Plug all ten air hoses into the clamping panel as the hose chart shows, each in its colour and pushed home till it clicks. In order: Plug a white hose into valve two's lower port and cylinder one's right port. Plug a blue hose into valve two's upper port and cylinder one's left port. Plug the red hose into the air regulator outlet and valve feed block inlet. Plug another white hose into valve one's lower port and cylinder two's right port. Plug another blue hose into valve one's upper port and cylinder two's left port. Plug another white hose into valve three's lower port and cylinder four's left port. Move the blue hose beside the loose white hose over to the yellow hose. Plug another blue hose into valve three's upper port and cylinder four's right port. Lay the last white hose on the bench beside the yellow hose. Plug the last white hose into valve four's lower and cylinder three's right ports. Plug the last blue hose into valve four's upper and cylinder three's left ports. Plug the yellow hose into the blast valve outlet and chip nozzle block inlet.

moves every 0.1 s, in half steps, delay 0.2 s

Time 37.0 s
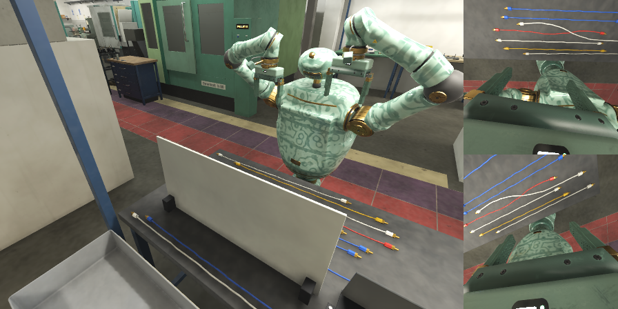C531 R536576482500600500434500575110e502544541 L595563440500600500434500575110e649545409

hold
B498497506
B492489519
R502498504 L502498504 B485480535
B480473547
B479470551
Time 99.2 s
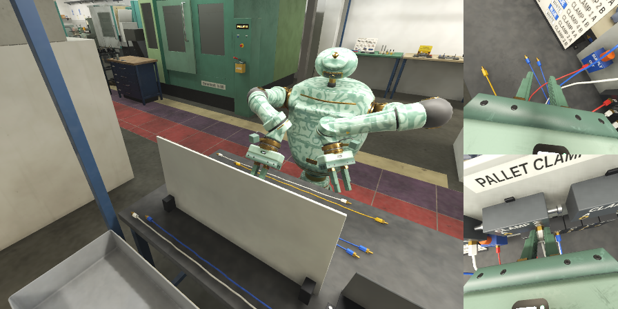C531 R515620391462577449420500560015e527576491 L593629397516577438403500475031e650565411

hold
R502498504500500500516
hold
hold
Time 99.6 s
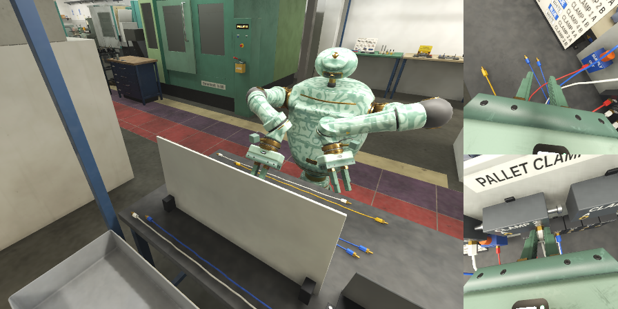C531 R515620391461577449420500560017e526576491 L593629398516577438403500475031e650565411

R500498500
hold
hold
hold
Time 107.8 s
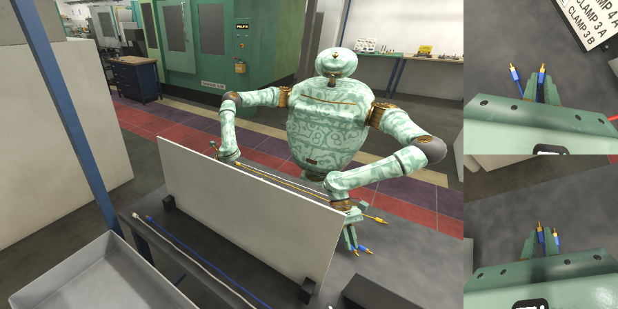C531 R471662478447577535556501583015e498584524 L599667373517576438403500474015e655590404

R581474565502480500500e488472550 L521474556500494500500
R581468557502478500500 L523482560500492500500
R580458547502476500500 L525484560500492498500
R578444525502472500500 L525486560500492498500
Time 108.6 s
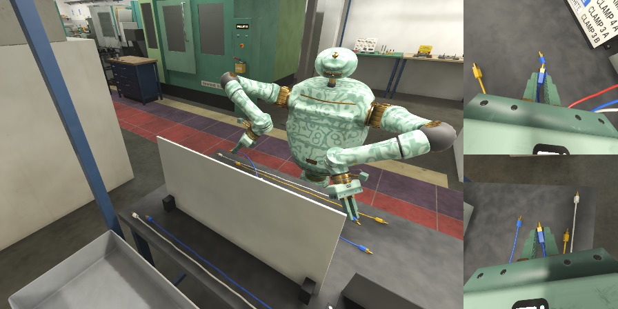C531 R503645495438577515525501597015e498568536 L607656395521576439406500467015e656581405

R545432438500464500500 L518470554
R541442432500464500500 L514458546e496476506
R535454428500464500500 L510448538e502472508
R533464426500462500500e514490478 L502440524500502498500
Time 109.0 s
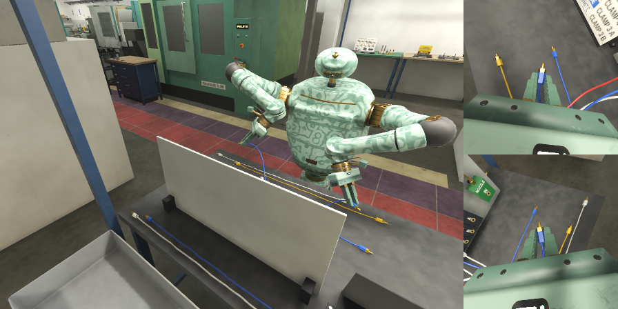C531 R514627482436576497496500600015e506556531 L612650408523576440407500464015e655575406

R531470426500462498500 L496438510500504498500
R527478424500462498500 L492436500500506500500
R525482422498462500500 L486436492500508500500
R521492422498462500500 L482438486500510500500
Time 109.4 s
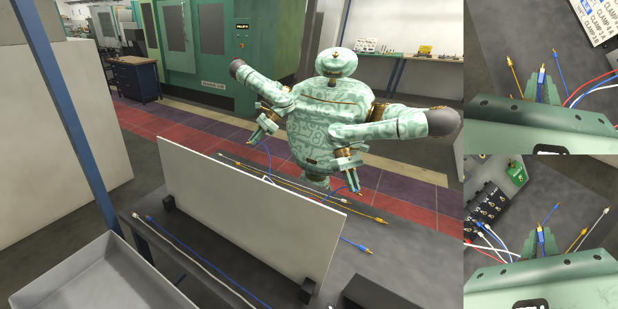C531 R520620468438577483472499596015e508554527 L613639412523576439406500465015e656569408

R515502420498462500500 L476440480500512500500
R505520416498462500500 L472446474500514500500
R497538414498464500500 L468452470500514500500
R485558422498468500500 L464458466500514500500
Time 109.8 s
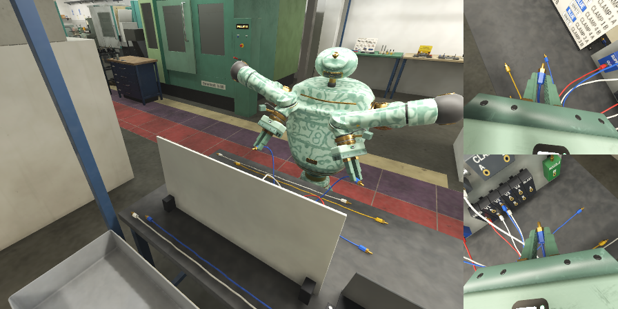C531 R525619448447577464444500583015e510558520 L608624409517576438403500474015e661559412

R475574430498474500500 L460464464500516500500
R473582436498478500500 L456468462498518502500
R479580436498480498500 L456470462498518502500
R503568430498484500500 L456476462500520500500
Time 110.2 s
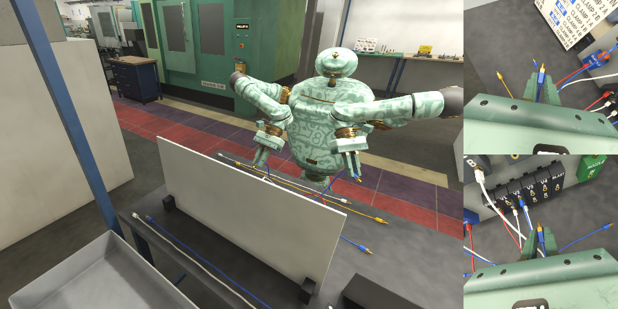C531 R522630433455577454428500570015e508567515 L601616402511577437401501483015e662557413

R525556422500490500500 L454482462500520500500e492512494
R541544416 L458490464498522502500
R541534416 L462496468498522502500
R511528426 L466500476500520500500
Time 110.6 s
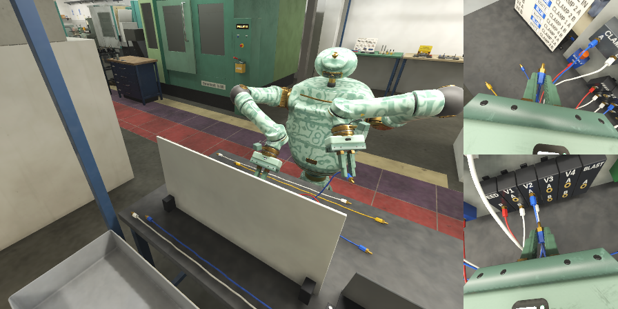C531 R523646415461577450421500561015e514581500 L589611393501577436400501500015e660559413

R477526438 L470502482500518500500
R466518452 L476502486500514500500
R474508466 L484500490500510502500
R486500484498500500500 L492498496
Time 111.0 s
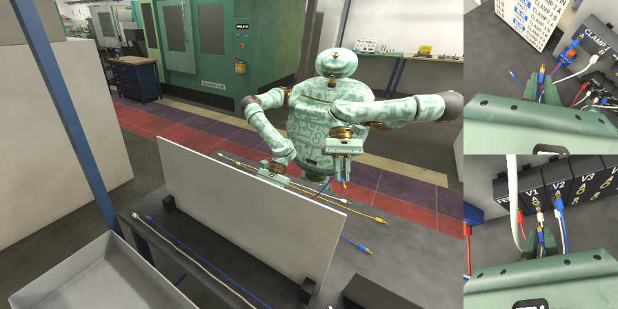C531 R523652399461577450420500561015e522589492 L582611388492577436401501514015e658561411

hold
L500500502
hold
hold
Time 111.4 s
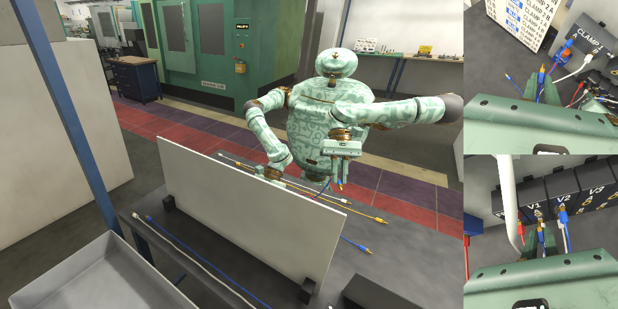C531 R520652396461577449420500560015e523590491 L580611387489577437401500517015e658562411

hold
R496500494
R490500488
R490498488
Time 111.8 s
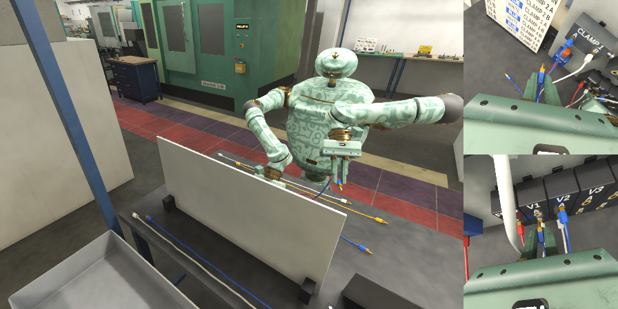C531 R520652396461577449420500560015e524591491 L580611387489577437401500517015e658562411

R492498490
R494498492
R494498492
R492498490
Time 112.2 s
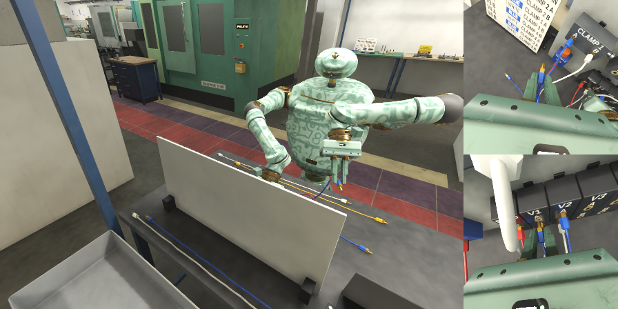C531 R518652393461577449420500560015e525592489 L580611387489577437401500517015e658562411

R492500488
R492500490
hold
hold
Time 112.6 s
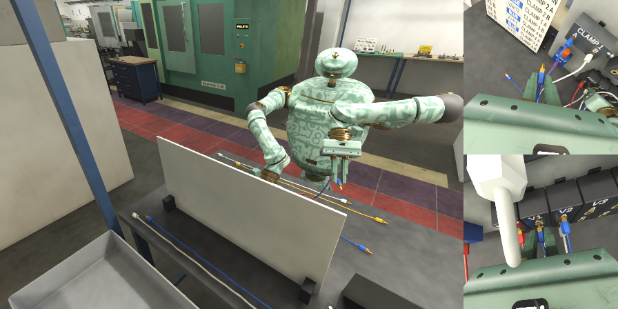C531 R517652392461577449421500561015e527593489 L580611387489577437401500517015e658562411

hold
R492500490
R488500484
R486502480
